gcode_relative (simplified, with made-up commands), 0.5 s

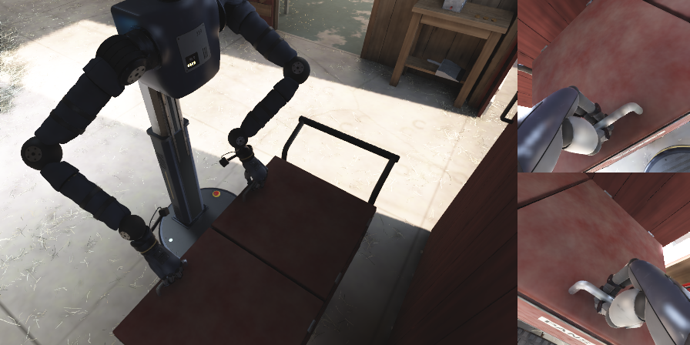R 356 -459 852, 0 0 -100, 100 1 0, 0, tips 16 43 123, 20 50 124, 7 46 123, -12 44 120, -29 55 110. L 354 -30 853, -17 0 -99, -99 1 17, 0, tips 14 -45 122, 21 -50 125, 4 -48 122, -12 -46 119, -27 -55 109. Camera 839 -697 1858, -38 55 -74, 82 57 0

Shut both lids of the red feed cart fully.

T1 G91 G1 X0.2 Y0.3 Z-15.3
T2 G91 G1 X-2.0 Y-0.1 Z-15.7
T2 M100 (middle) -0.4 0.9 0.2
